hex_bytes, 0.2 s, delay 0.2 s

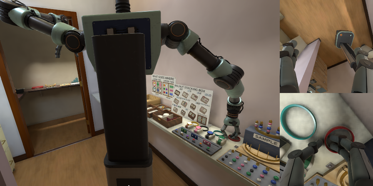R 591 552 783, 0 100 0, 97 0 -23, 16, tips 0 -17 146, 12 16 147, -12 16 147. L -540 -44 1006, 0 100 0, 100 0 -4, 126, tips 0 75 145, 12 -74 147, -12 -74 147. Base. Camera 569, -1 26 97, 100 5 0

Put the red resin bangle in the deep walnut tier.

800800800800800800F5E800800800800800800800800800800800800800800800000800800800800800800800800800800800800
